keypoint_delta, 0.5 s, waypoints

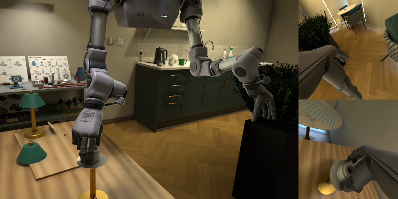R -153 361 628, -1 100 1, -9 1 -100, 57, tips 15 11 124, 24 83 125, 5 83 125, -11 40 66, -27 37 59. L 463 287 843, 5 98 -18, -86 -6 -51, 96, tips 15 12 123, 26 -105 124, 5 -106 125, -16 -106 122, -40 -102 103. Base. Camera 1303, 1 27 96, 100 -5 0

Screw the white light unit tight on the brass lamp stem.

R499500501430500472574500527t500500500i500500500m500500500r500500500l500500500 L500500500501499499501499499 B500500500
